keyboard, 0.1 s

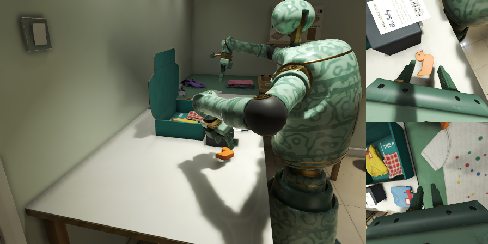R 222 307 1454, -21 95 -21, 21 25 94, 20. L 159 423 853, 39 86 32, 63 0 -78, 57. Base. Camera 1266, 0 37 93, 100 0 0

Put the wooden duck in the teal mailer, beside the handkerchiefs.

L> f2 s1
